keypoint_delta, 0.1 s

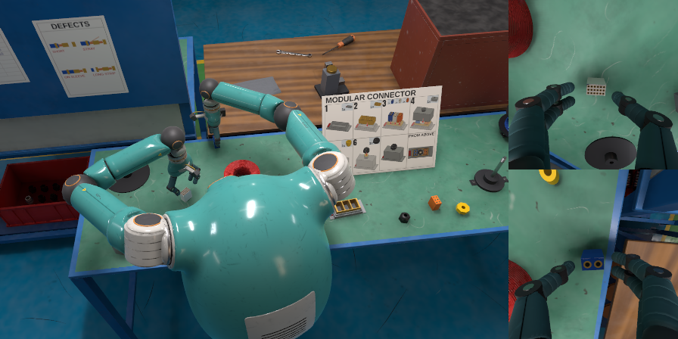R -172 1170 1110, -1 100 0, -24 0 97, 53, tips 0 -36 146, 12 34 146, -12 35 146. L -260 1147 859, 1 100 -1, -64 0 -77, 54, tips 0 36 145, 12 -35 147, -12 -35 147. Base. Camera 1221, -2 78 63, 100 2 0

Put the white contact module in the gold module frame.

R499502500503500496501500505t500500500i500500500m500500500 L500500500497500496503499503t500499500i500500500m500500500 B500500500
